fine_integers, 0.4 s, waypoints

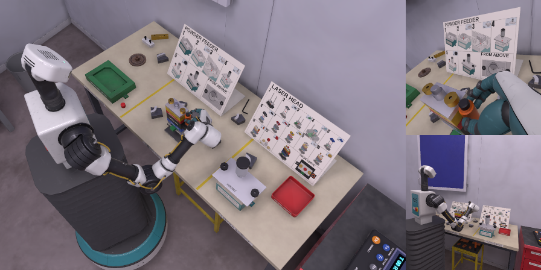R 476 -75 202, -43 68 -60, 86 51 -3, 21, tips 15 28 124, 24 64 126, 6 64 125, -10 43 56, -22 42 51. Base. Camera 80 -939 1503, 26 48 -84, 88 -48 0
47621,-7525,20199,-11366,-19566,-5295,2054,1510,2809,12447,2375,6376,12582,572,6351,12495,-1003,4328,5571,-2199,4205,5052,0,0,0

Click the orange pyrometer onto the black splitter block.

47609,-7513,19734,-11312,-19552,-5396,594,2056,6413,10943,2106,4392,11873,529,4876,11830,-1035,4268,5588,-2145,4164,5068,0,5,-2
